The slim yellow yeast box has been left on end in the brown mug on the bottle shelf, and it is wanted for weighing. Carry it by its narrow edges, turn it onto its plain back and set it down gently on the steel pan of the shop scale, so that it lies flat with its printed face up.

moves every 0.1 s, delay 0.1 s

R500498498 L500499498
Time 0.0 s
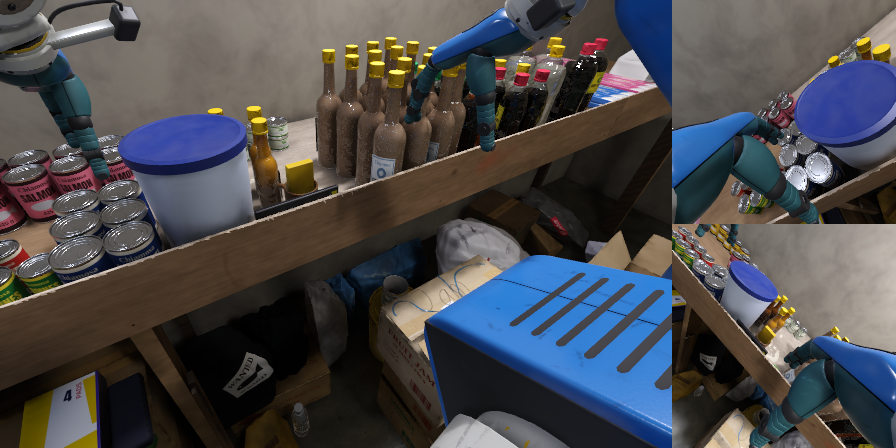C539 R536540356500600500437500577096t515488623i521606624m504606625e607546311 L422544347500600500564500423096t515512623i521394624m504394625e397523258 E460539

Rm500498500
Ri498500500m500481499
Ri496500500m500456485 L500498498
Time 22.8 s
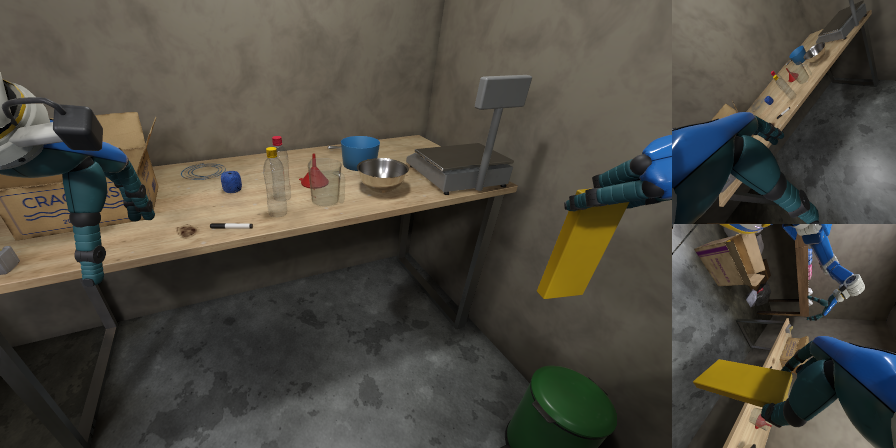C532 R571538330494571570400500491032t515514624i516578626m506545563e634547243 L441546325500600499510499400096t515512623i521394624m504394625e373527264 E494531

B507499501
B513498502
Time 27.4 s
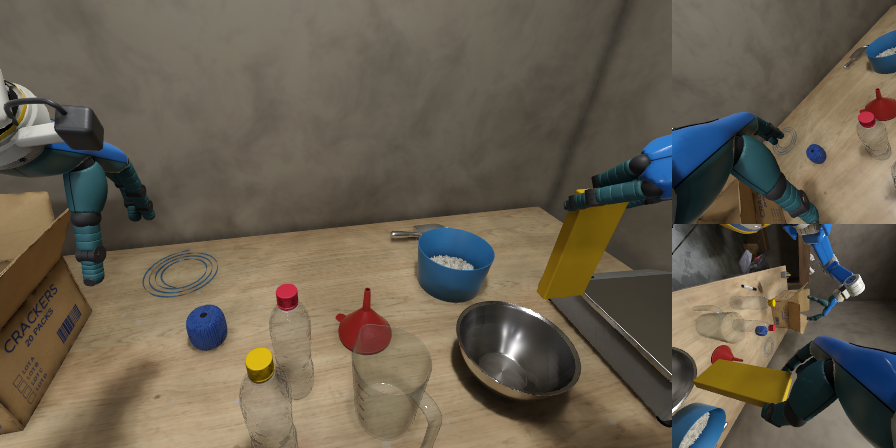C532 R571538330493571570400500491032t515514624i516578626m506545563e634547244 L441546325500600500510500400096t515512623i521394624m504394625e373528265 E494531

E479500
E448500
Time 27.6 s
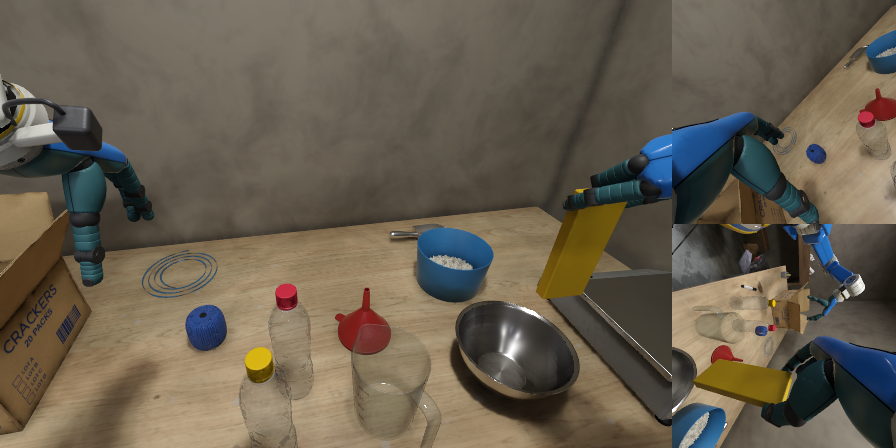C532 R570538330493571570401500490032t515514624i516578626m506545563e633547245 L440546325500600500511500401096t515512623i521394624m504394625e373528264 E494531

E415500
E392500
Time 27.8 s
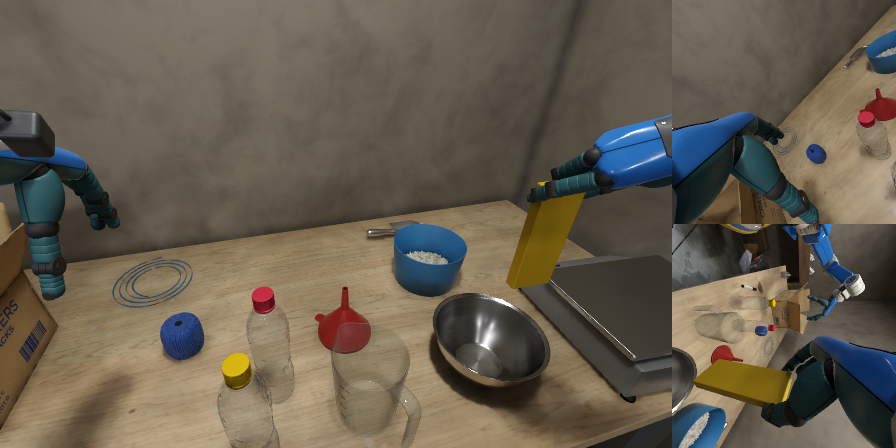C532 R563538335488571570401500483032t515514624i516578626m506545563e632547254 L434546320500600500517500402096t515512623i521394624m504394625e370528256 E490531

E387500
E402500
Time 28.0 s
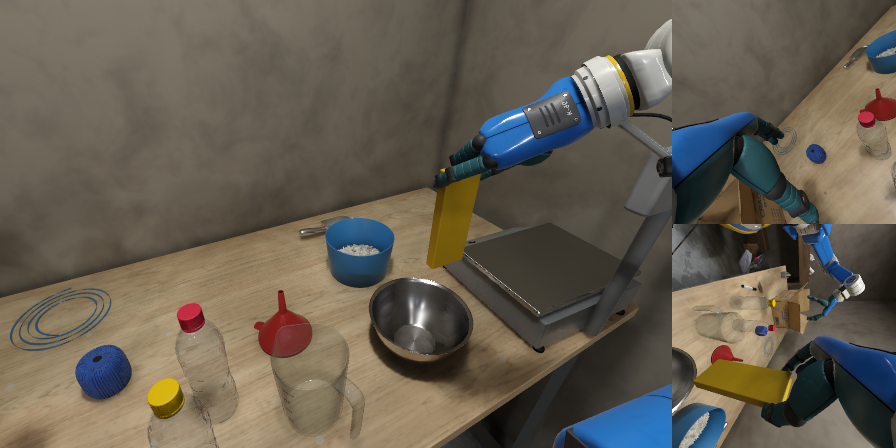C532 R531538349469571564410500456032t515514624i516578626m506545563e620547290 L411546299500600500544500410096t515512623i521394624m504394625e368528219 E474531

E434500
hold
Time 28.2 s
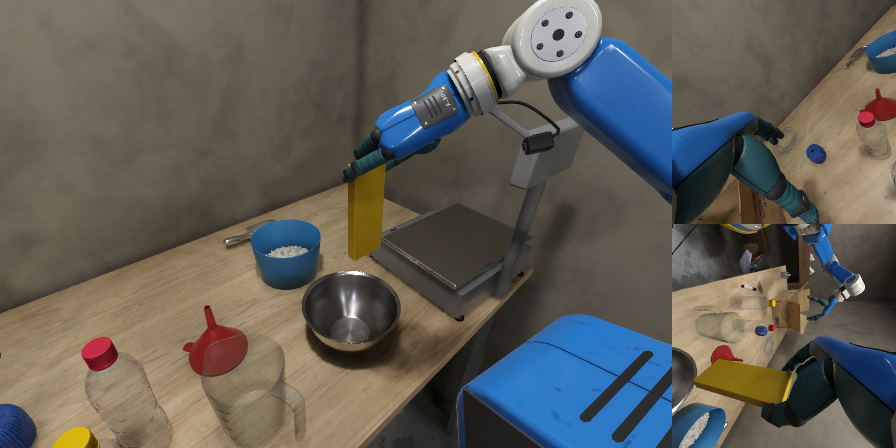C532 R504538353456571556421500438032t515514624i516578626m506545563e604547315 L398546278500600500562500422096t515512623i521394624m504394625e373527191 E461531

hold
hold
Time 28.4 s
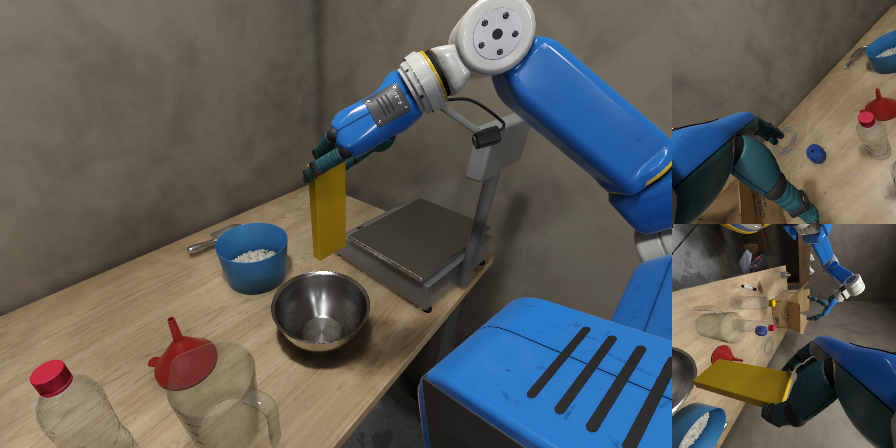C532 R496538353453571552426500433032t515514624i516578626m506545563e597547322 L394546271500600500567500426096t515512623i521394624m504394625e376527182 E457531

hold
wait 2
R506502507503505500500
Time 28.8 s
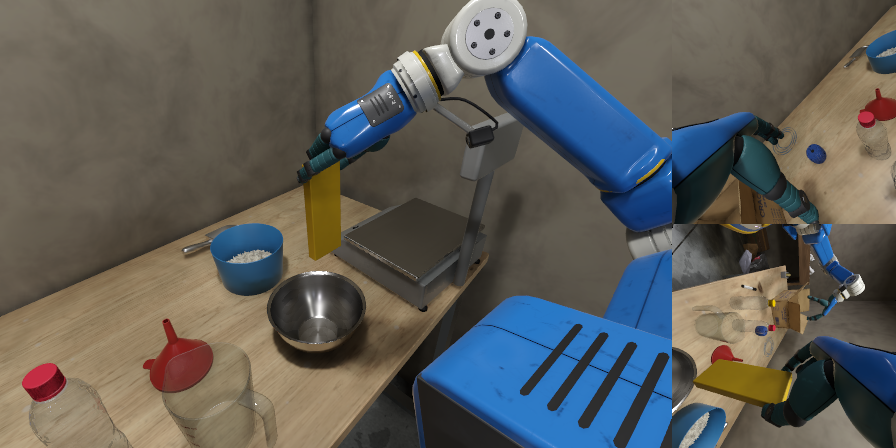C532 R495538353452571552426500432032t515514624i516578626m506545563e597547323 L394546270500600500568500427096t515512623i521394624m504394625e376527182 E457531

R511505517505511500500
R515508524507515499500
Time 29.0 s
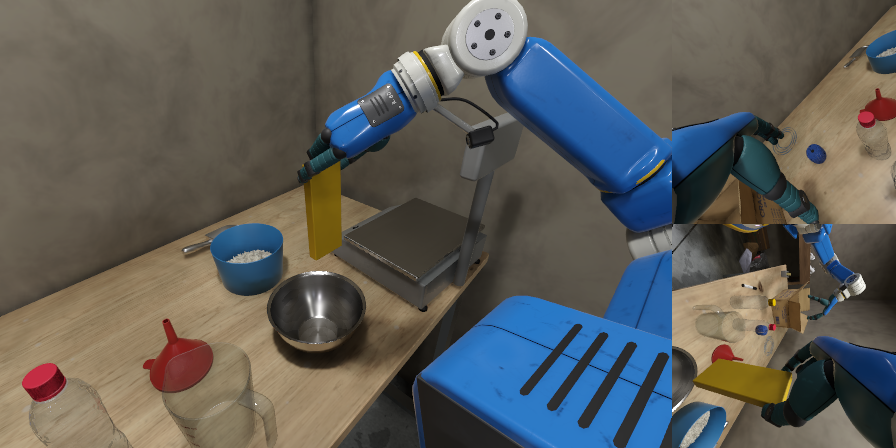C532 R496538354453570554425501434032t515514624i516578626m506545563e597547322 L394546270500600500568500427096t515512623i521394624m504394625e376528182 E457531

R517510527509517499500
R518511529510518499500
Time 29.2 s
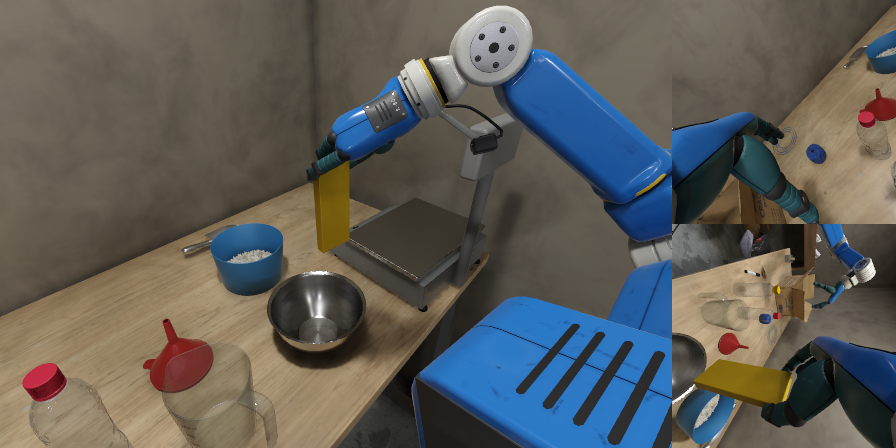C532 R499540360460568562419504442032t515514624i516578626m506545563e598550321 L394546270500600500568500427096t515512623i521394624m504394625e376527182 E457531

R518510529509518500500
R518510530509518499500e508507490
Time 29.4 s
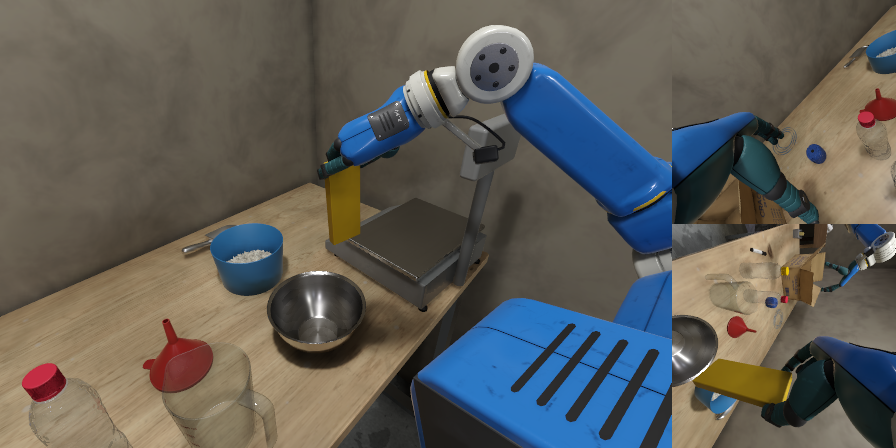C532 R502542365466564569413507451032t515514624i516578626m506545563e600553320 L394546270500600500568500427096t515512623i521394624m504394625e376528182 E457531

R518511530509519499500e507504491 Le500500501
R518511530510519499500e505502492
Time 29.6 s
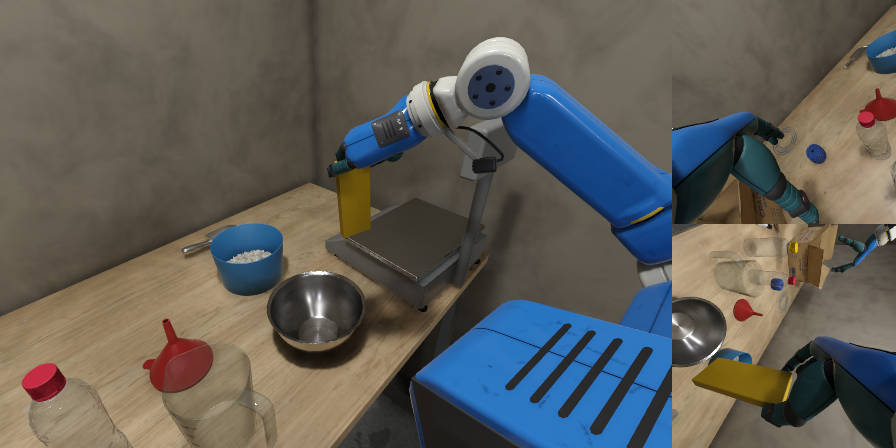C532 R507545373478559578407511466032t515514624i516578626m506545563e601555318 L394546270500600500568500427096t515512623i521394624m504394625e376527181 E457531

R517511530510518499500
R517511531510518499500
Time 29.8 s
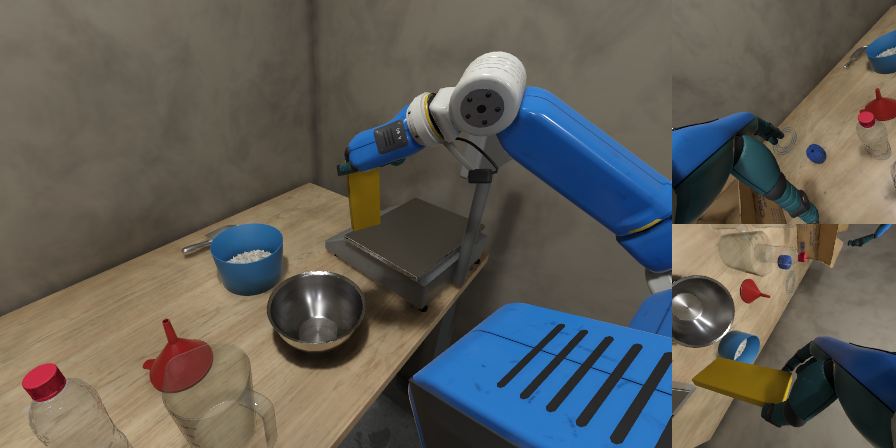C532 R511547380490554584403513480032t515515624i516578626m506545563e602556316 L394546270500600500568500427096t515512623i521394624m504394625e376528182 E457531

R518511532510519500500
R517511532509519500500
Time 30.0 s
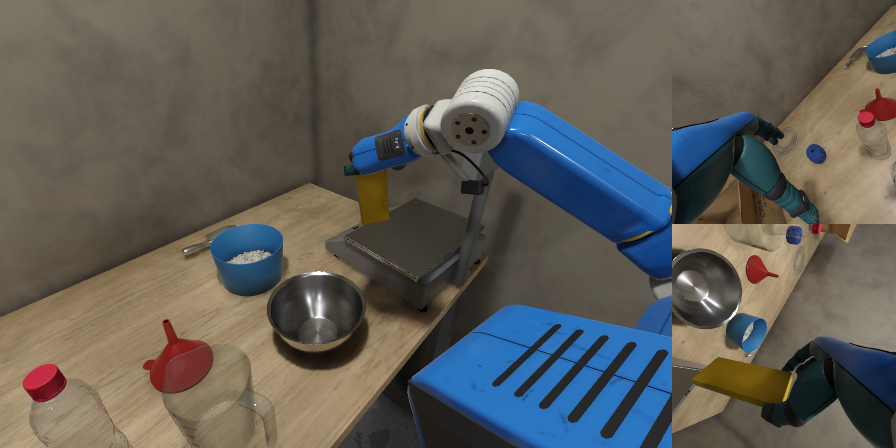C532 R515550387501548588401515493032t515515624i516578626m506545563e603556315 L394546270500600500568500427096t515512623i521394624m504394625e376528182 E457531

R517511531509518499500
R517511531510518499500
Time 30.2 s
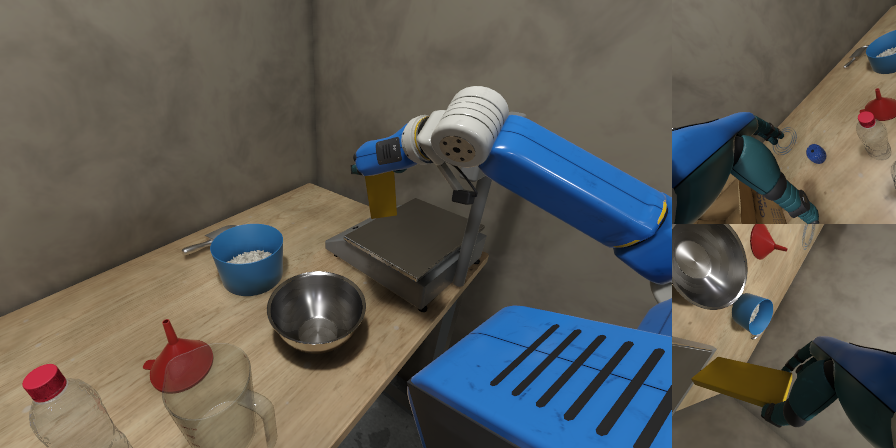C532 R518552393510544589401515504032t515515624i516578626m506545563e603556315 L394546270500600500568500427096t515512623i521394624m504394625e376528181 E457531

R517511532510519499500
R517511533510519499500
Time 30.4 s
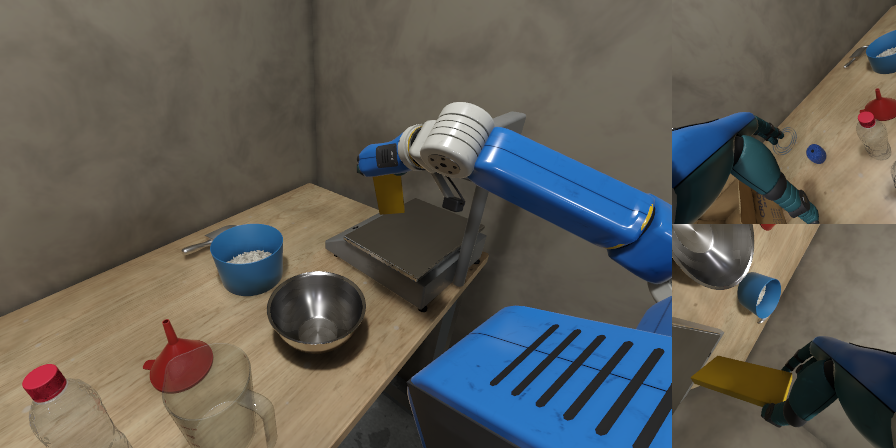C532 R523555401525536590403515521032t515515624i516578626m506545563e602556316 L394546270500600500568500427096t515512623i521394624m504394625e376528181 E457531

R517511533509519499500e491485512
R517511533509518499500e487478514
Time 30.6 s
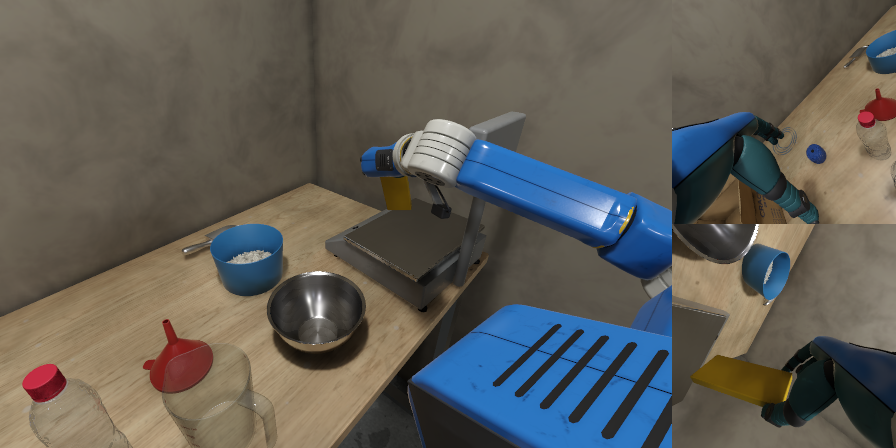C532 R527557408537530588407514535032t515515624i516578626m506545563e601554318 L394546270500600500568500427096t515512623i521394624m504394625e376528181 E457531

R516510532509518499500e484475516
R513507524508514499500e486478513
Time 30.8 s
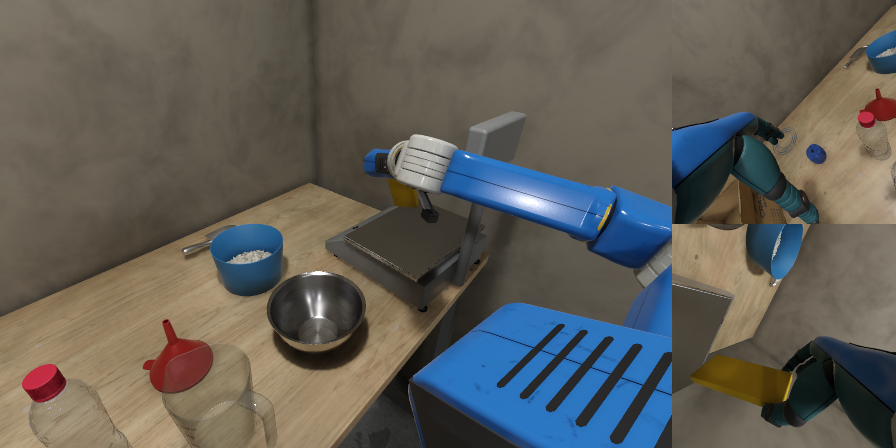C532 R531560415549525584413512547032t515515624i516578626m506545563e598550321 L394546270500600500568500427096t515512623i521394624m504394625e376528181 E457531

R509504516505509500500e488478509
R507504511504507500500e487472507
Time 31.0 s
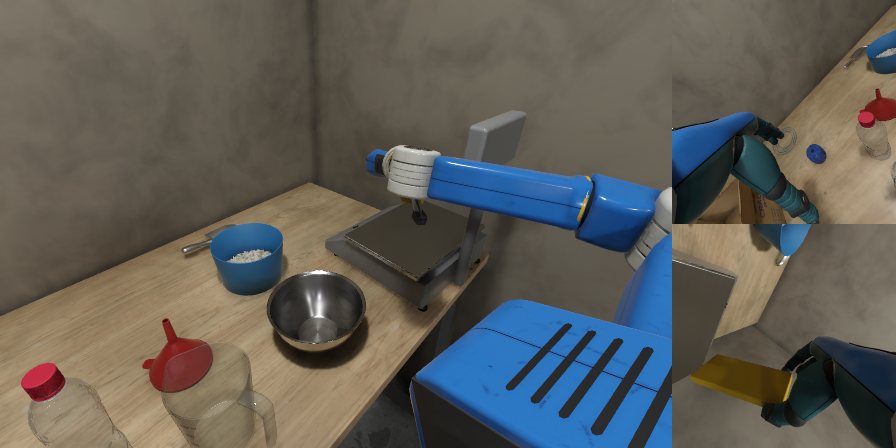C532 R534561420556521580417510556032t515515624i516578626m506545563e595545324 L394546270500600500568500427096t515512623i521394624m504394625e376527181 E457531

R507503511504507500500e483472509
R508502511504507499500e485481509
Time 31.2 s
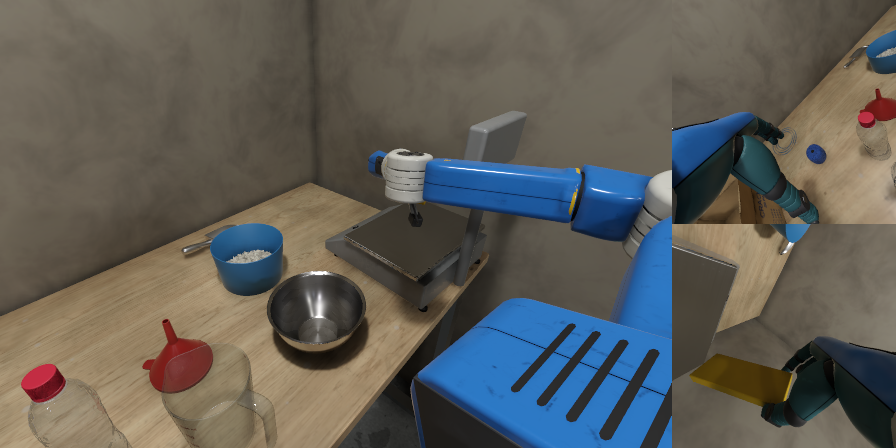C532 R536563423561519577421508560032t515515624i516578626m506545563e593540325 L394546270500600500568500427096t515512623i521394624m504394625e376527181 E457531

R513508517505509500500
R517520525506513500500
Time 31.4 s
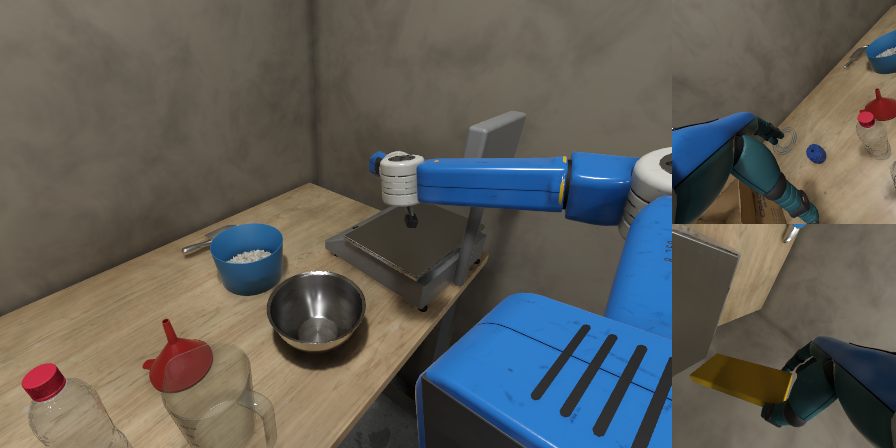C532 R537564426565516575424506565032t515515624i516578626m506545563e590536327 L394546270500600500568500427096t515512623i521394624m504394625e376527181 E457531

R516533527506513499500
R512537521505509499500
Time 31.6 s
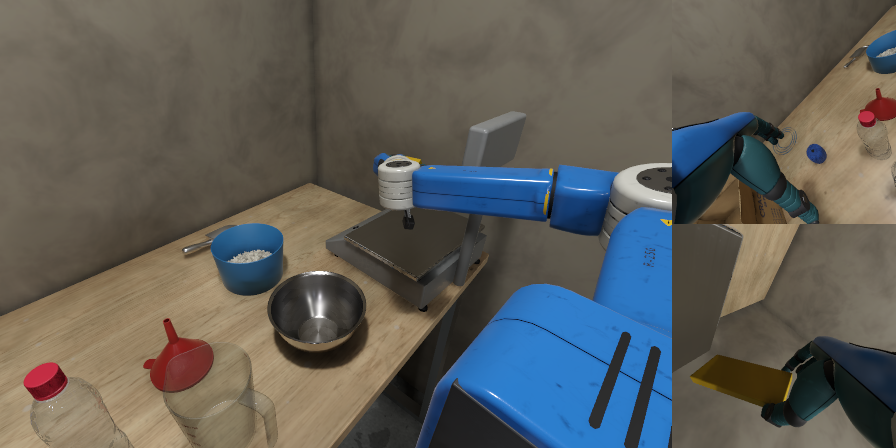C531 R542567432572513568431503572032t515515624i516578626m506545563e589546331 L394546270500600500568500427096t515512623i521394624m504394625e377528182 E457531

R509533513503505499500
R506524504
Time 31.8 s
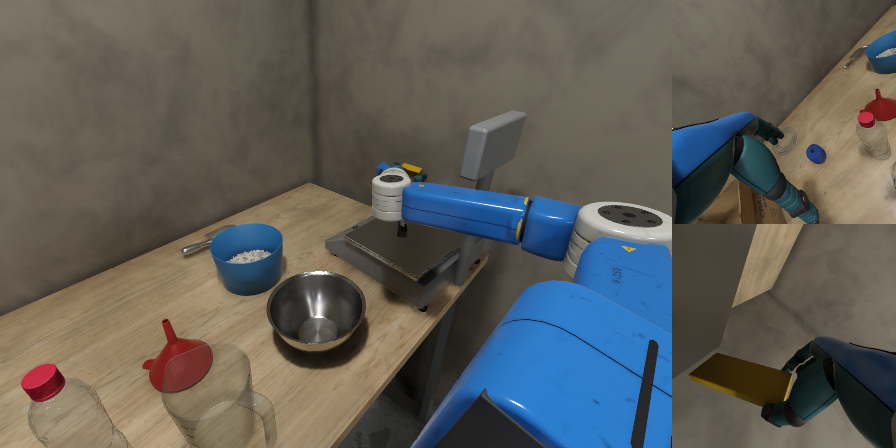C532 R544576436577510563437501577032t515515624i516578626m506545563e585558333 L394546270500600500568500427096t515512623i521394624m504394625e376527181 E457531

R503516499501501500500
R501512497500500501500
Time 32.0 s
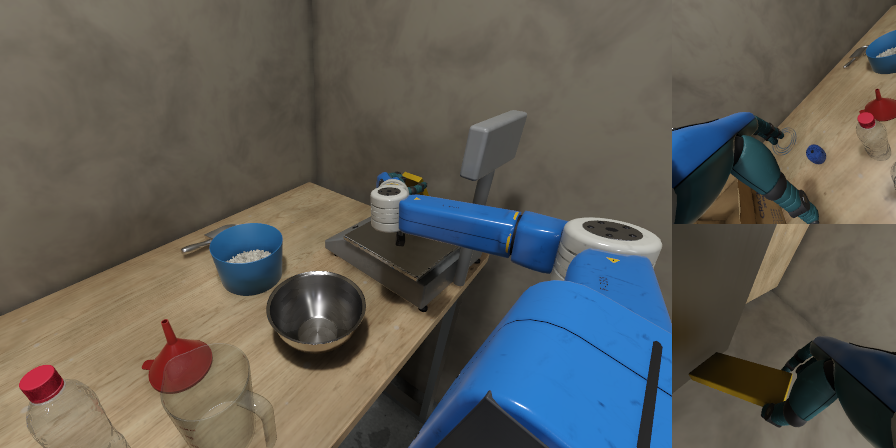C532 R545581437578509562438501578032t515515624i516578626m506545563e584562333 L394546270500600500568500427096t515512623i521394624m504394625e376527181 E457531

R498509496497500504500
R494506494494500507500e499498501
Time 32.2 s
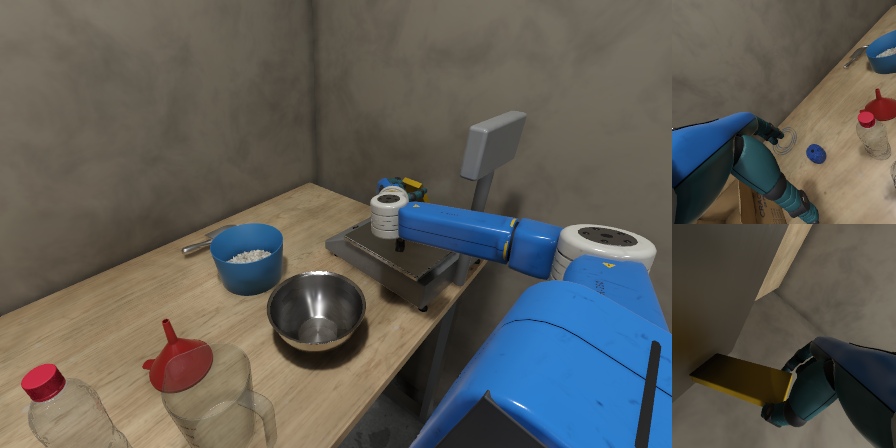C532 R546584438578509561438500579032t515515624i516578626m506545563e584565334 L394546270500600500568500427096t515512623i521394624m504394625e376527181 E457531

R491506492493500509500
R490506491492500510500
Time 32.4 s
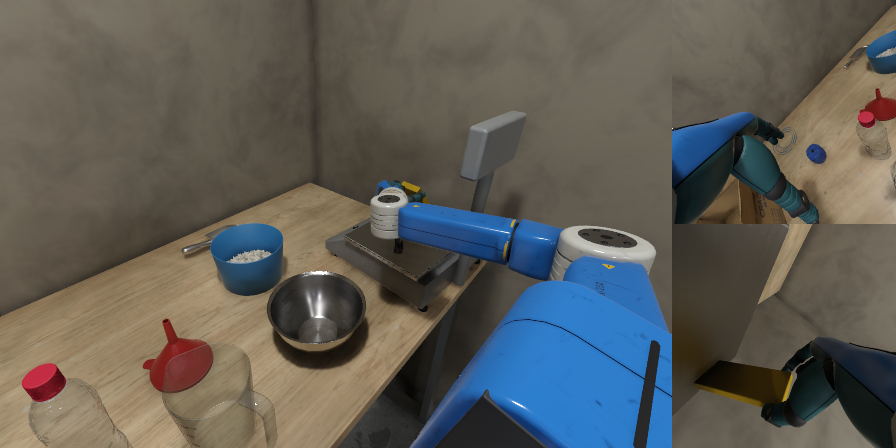C532 R545586437578514561438500579032t515514624i516578626m506545563e584564334 L394546270500600500568500427096t515512623i521394624m504394625e376527181 E457531

R491507491492500510500
R492507491492500511500
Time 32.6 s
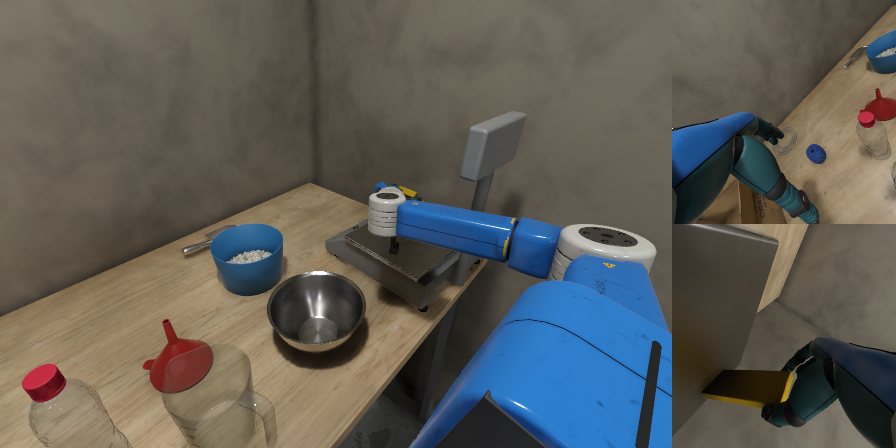C532 R543589435576524560438500579032t515515624i516578626m506545563e584564334 L394546270500600500568500427096t515512623i521394624m504394625e376528181 E457531

R492508492492500511500
R492509492491500511500
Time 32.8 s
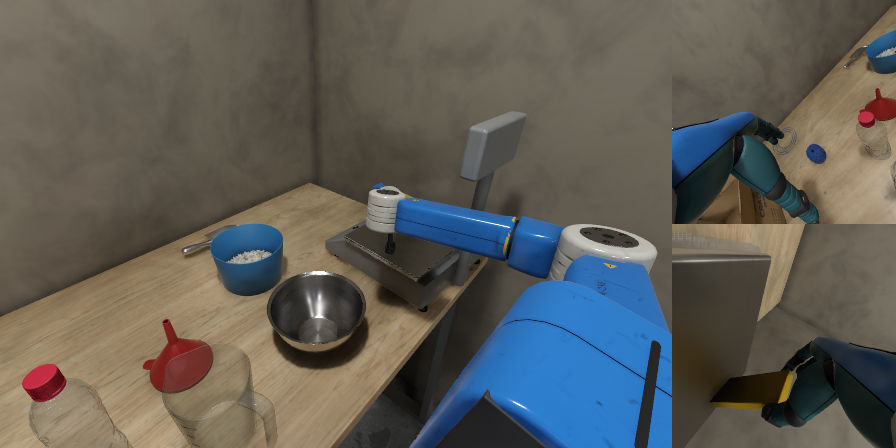C532 R541591434574533558438500579032t515515624i516578626m506545563e584564334 L394546270500600500568500427096t515512623i521394624m504394625e376528181 E457531

R493509493491500511500
R494510493492500511500
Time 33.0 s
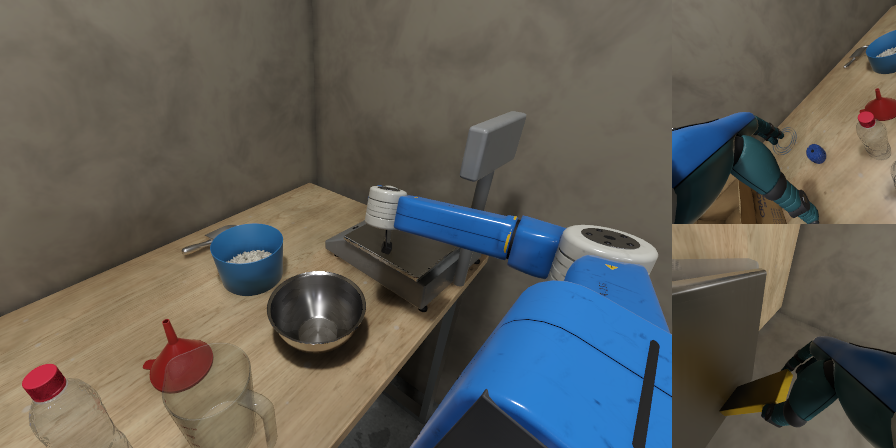C532 R539594433571542556438500579032t515515624i516578626m506545563e584565334 L394546270500600500568500427096t515512623i521394624m504394625e376528181 E457531

R495510494492500510500
R495511494492500510500
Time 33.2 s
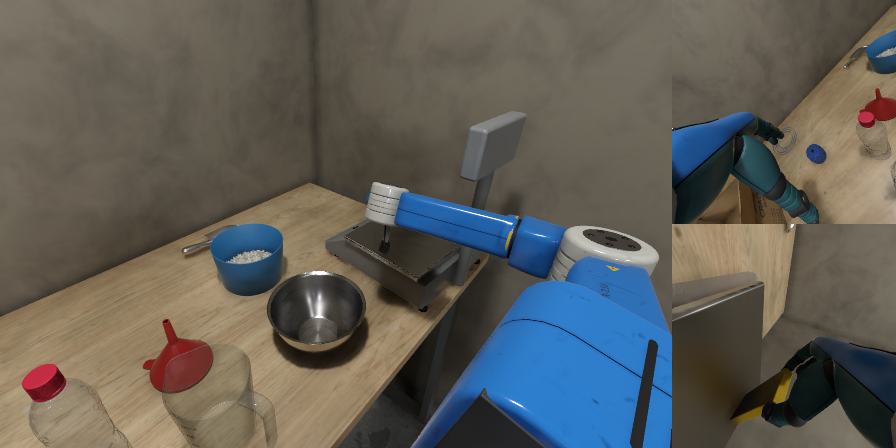C532 R538596432569549554438500579032t515515624i516578626m506545563e584565334 L394546270500600500568500427096t515512623i521394624m504394625e376528181 E457531

R496510496492500511500
R496512496491500511500
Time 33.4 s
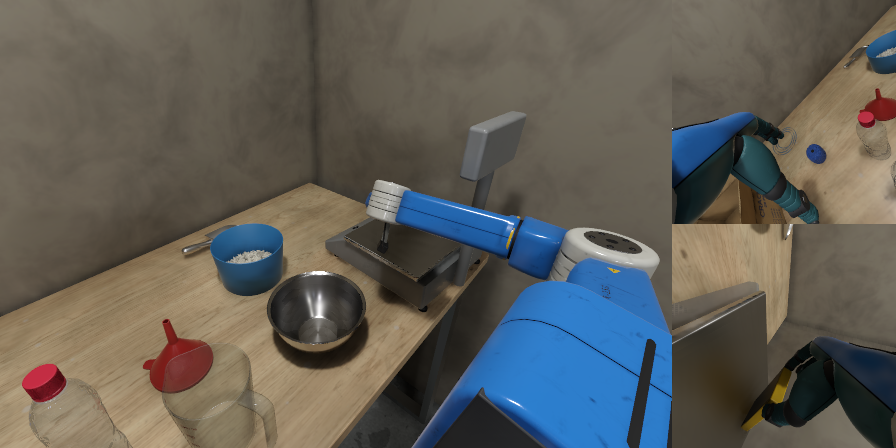C532 R537599430564559550438500579031t515515624i516578626m506545563e584566333 L394546270500600500568500427096t515512623i521394624m504394625e376528181 E457531

R497513496493500508500
R497516495496500505500
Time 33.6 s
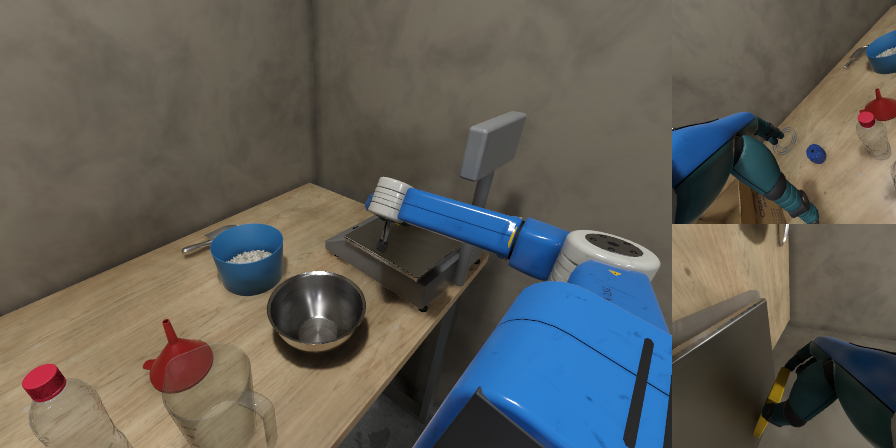C532 R536602430559566546438500579031t515515624i516578626m506545563e584567333 L394546270500600500568500427096t515512623i521394624m504394625e376528181 E457531

R498513496
R499506498
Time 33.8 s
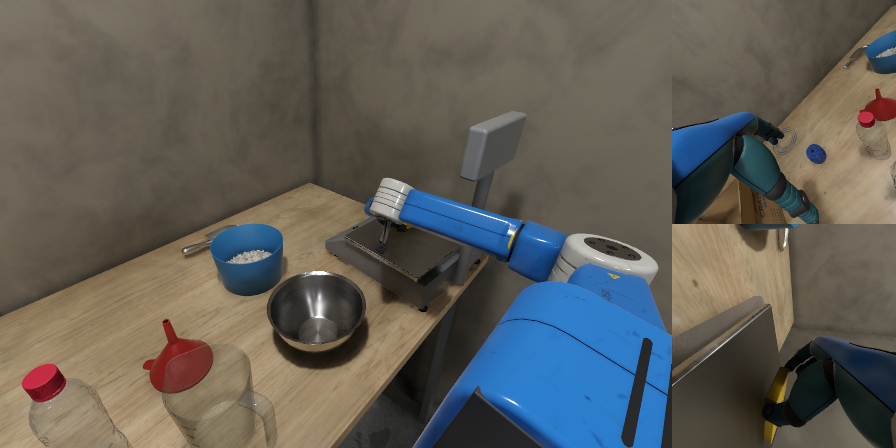C532 R535606429556570544438500579031t515515624i516578626m506545563e584568333 L394546270500600500568500427096t515512623i521394624m504394625e376528181 E457531

hold
hold
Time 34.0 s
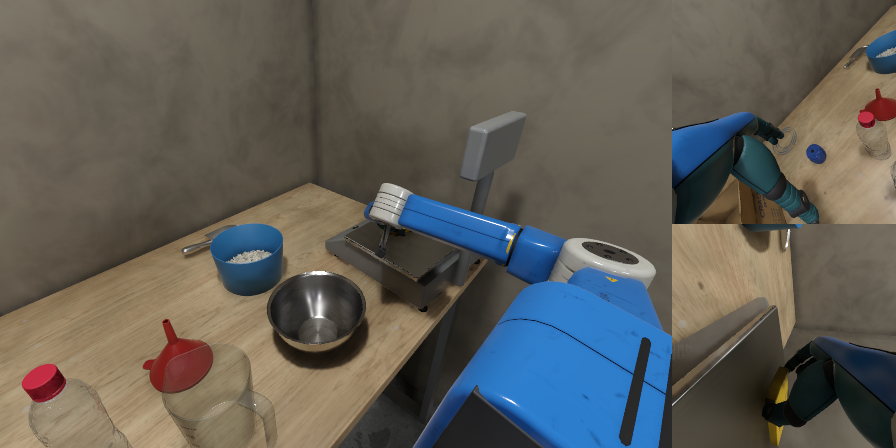C532 R535608429556571544438500579031t515515624i516577626m506545563e584569333 L394546270500600500568500427096t515512623i521394624m504394625e376528181 E457531

hold
R500499498
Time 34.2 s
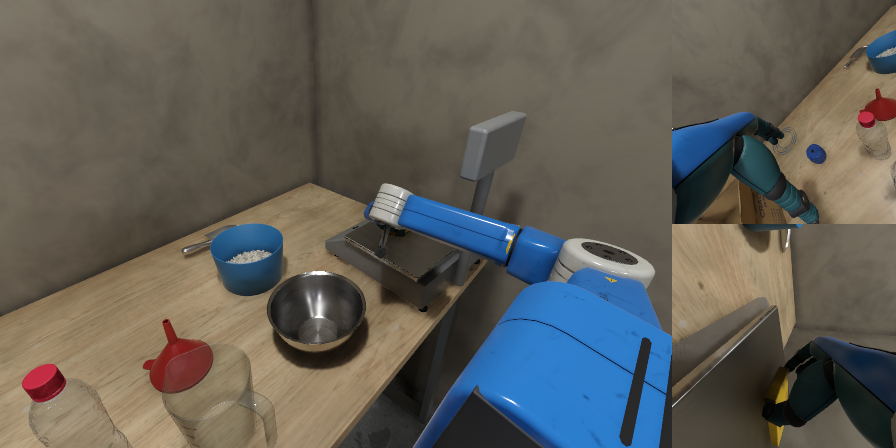C532 R534608429556571544438500579030t515516624i516577625m506545563e584569333 L394546270500600500568500427096t515512623i521394624m504394625e376528181 E457531

R500502498
R500504498
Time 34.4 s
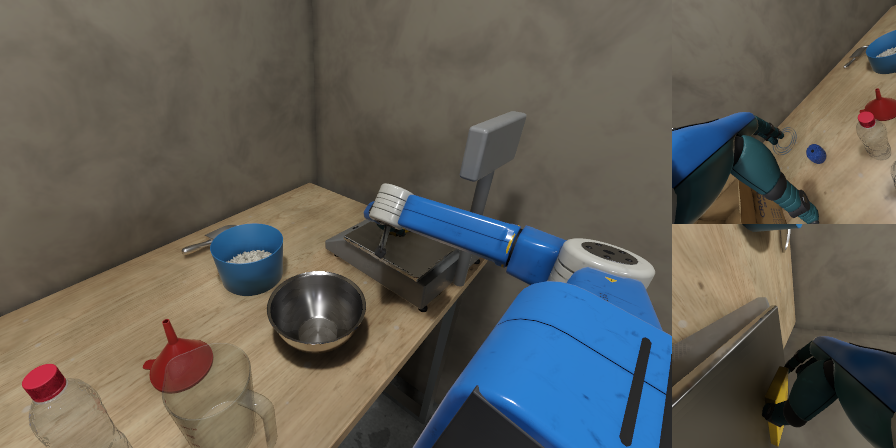C532 R534608429556570544438500579030t515516624i516577625m506545563e584569333 L394546270500600500568500427096t515512623i521394624m504394625e376528181 E457531

R500504499
R500503499
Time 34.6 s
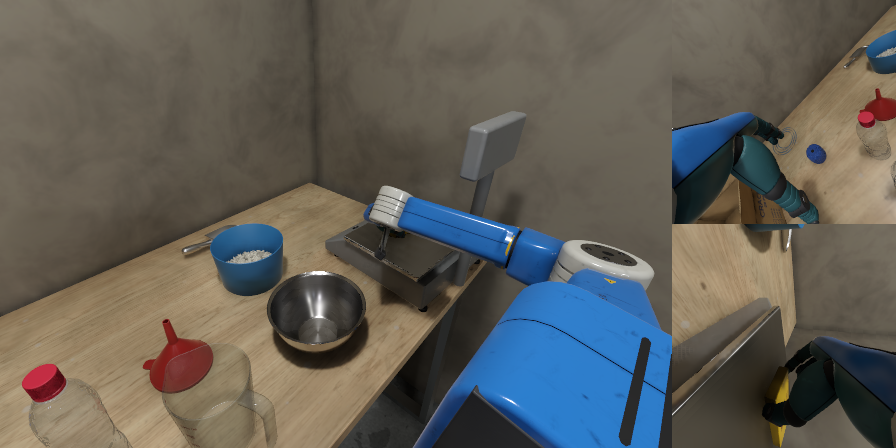C532 R534610429556571544438500579030t515516624i516577625m506545563e584570333 L394546270500600500568500427096t515512623i521394624m504394625e376528181 E457531

R500503499t502519497i501480495
R500504498
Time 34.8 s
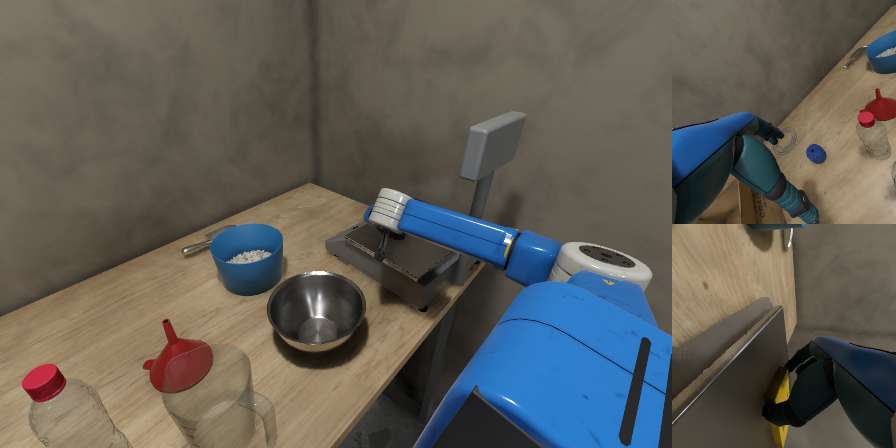C532 R534611429556570544438500579030t515516624i516577625m506545563e584571333 L394546270500600500568500427096t515512623i521394624m504394625e376528181 E457531

R501505498
R500498499
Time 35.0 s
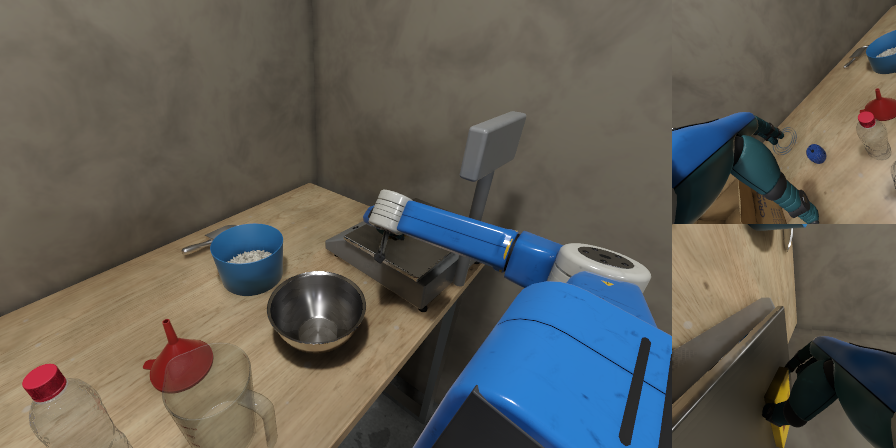C532 R534611429556570544438500579030t515516624i515576625m506545563e584571333 L394546270500600500568500427096t515512623i521394624m504394625e376528181 E457531

R501497499
hold
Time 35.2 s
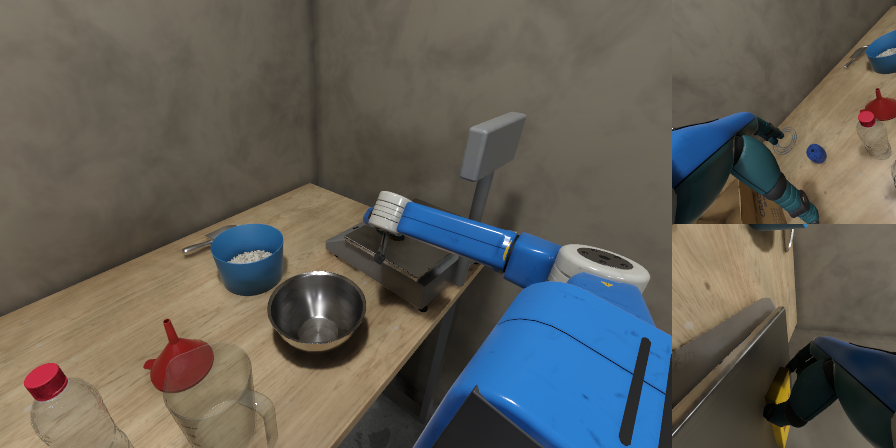C532 R534612429556570544438500579030t514516624i514576625m506545563e584572333 L394546270500600500568500427096t515512623i521394624m504394625e377528182 E457531

hold
hold
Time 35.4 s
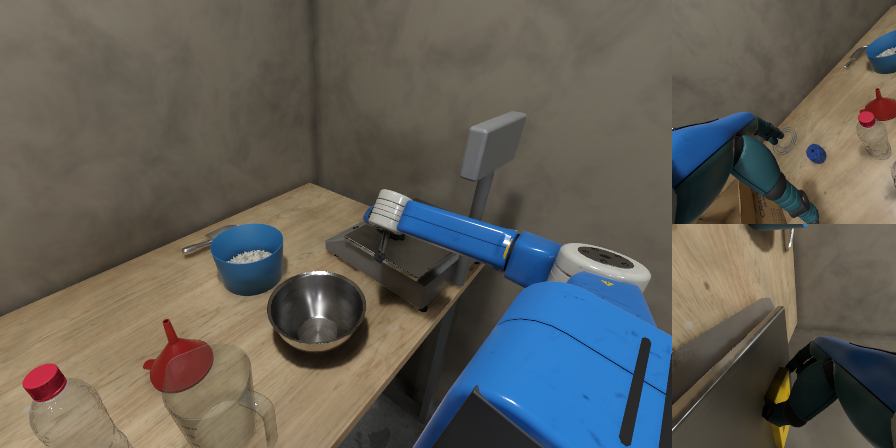C532 R534611429556570544438500579030t515515624i514576625m506545563e584571333 L394546270500600500568500427096t515512623i521394624m504394625e376528181 E457531

hold
Rt502515498i502486498
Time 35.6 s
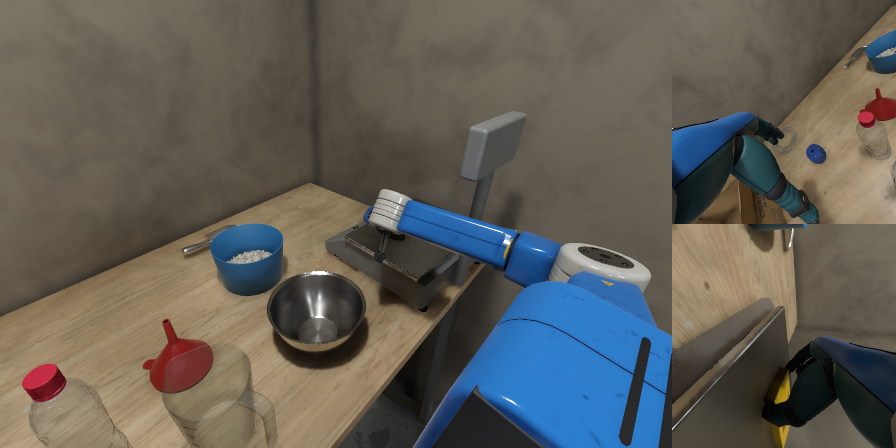C532 R534611429556570544438500579031t515515624i514576625m506545563e584571333 L394546270500600500568500427096t515512623i521394624m504394625e376528181 E457531

Rt501505500i501495500
Rt500499500i500501500
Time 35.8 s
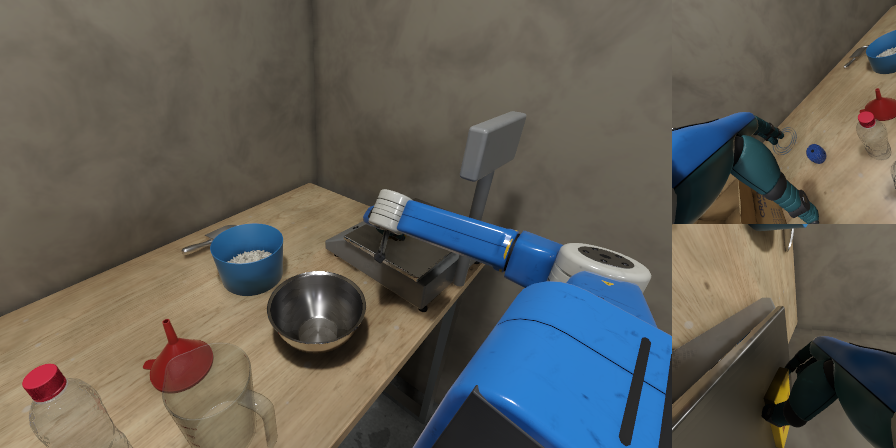C532 R534611429556570544438500579031t515514624i514577625m506545563e584571333 L394546270500600500568500427096t515512623i521394624m504394625e376528181 E457531

Rt500497500i500502500
Rt500496500i500504500
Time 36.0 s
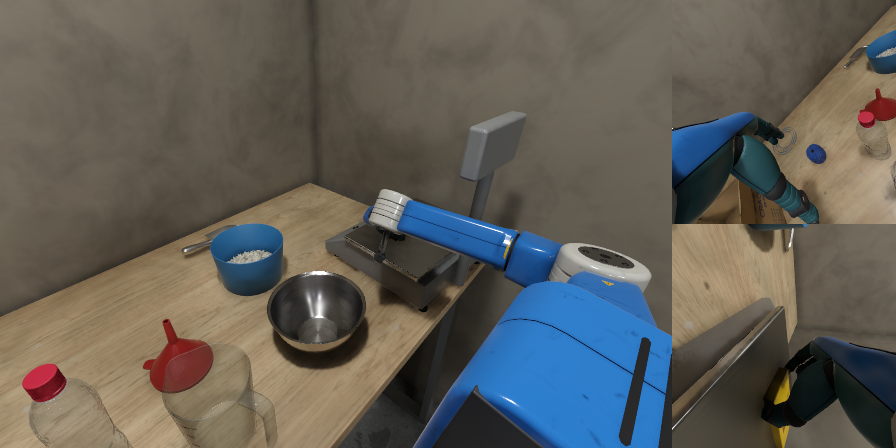C532 R534611429556570544438500579033t515513624i515578625m506545563e584571333 L394546270500600500568500427096t515512623i521394624m504394625e376528181 E457531

Rt500492500i500509500m500499505
Rt501492500i501510500m500498507
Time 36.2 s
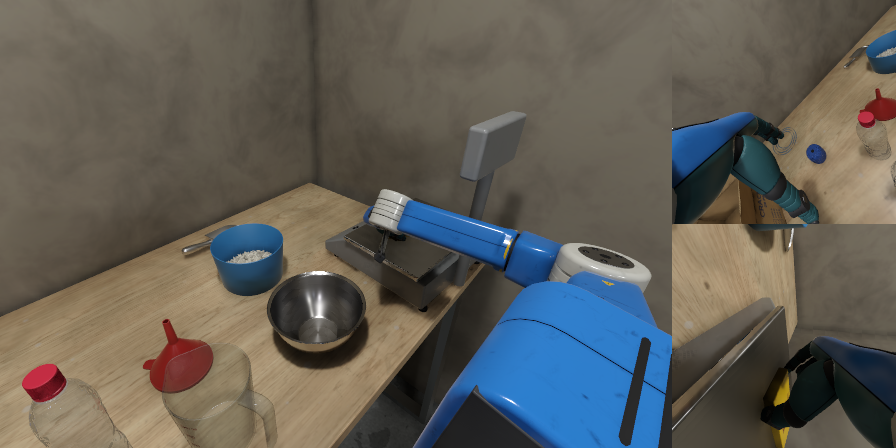C532 R534611429556570544438500579036t514511624i515580625m506545563e584571333 L394546270500600500568500427096t515512623i521394624m504394625e376528181 E457531

Rt501496500i501506500m500498508
Ri500501500m500500506
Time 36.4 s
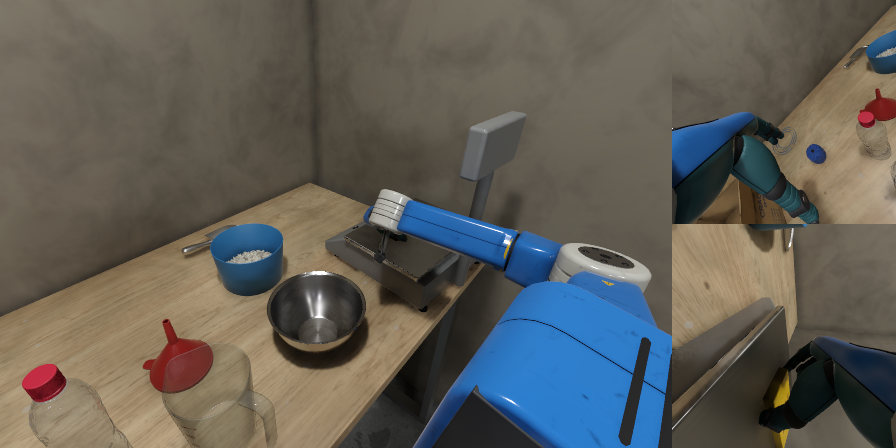C532 R534611429556571544438500579044t515506624i515587625m506544567e584571333 L394546270500600500568500427096t515512623i521394624m504394625e376528181 E457531

Rt500501500m500501504
R500496498t500497500i500503500m500501503
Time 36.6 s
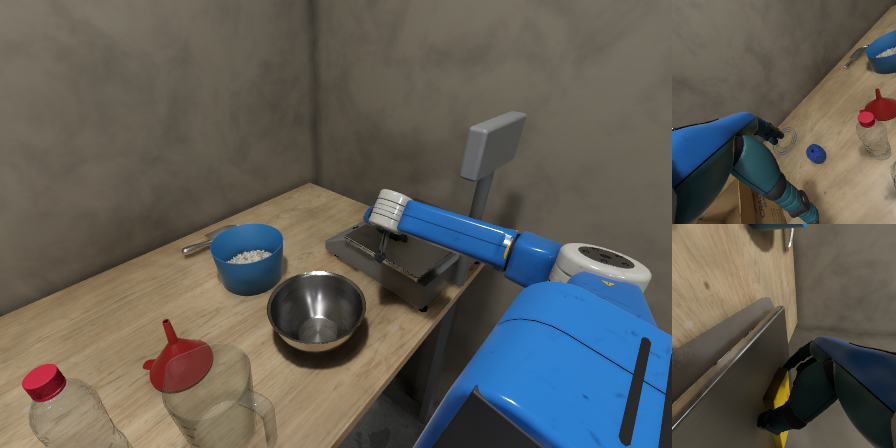C532 R534611429556571544438500579046t515505624i515589625m506543571e584571333 L394546270500600500568500427096t515512623i521394624m504394625e376528181 E457531

R499487497t500496500
R498476495
